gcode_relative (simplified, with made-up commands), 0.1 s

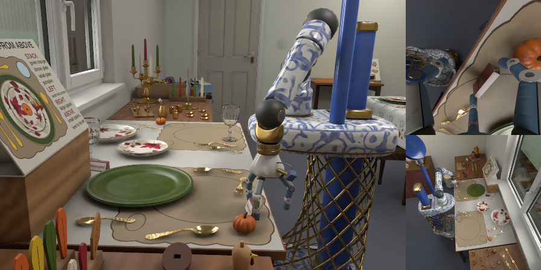R 234 480 29, 0 -1 -100, 100 3 0, 103, tips 0 -59 147, 51 30 147, -52 30 147. Base. Camera 406 1384 457, 0 -97 -25, -100 0 2

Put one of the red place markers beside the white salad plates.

G91 G1 X0.0 Y0.0 Z0.0 A0.0 B0.0 C0.0 S102.3
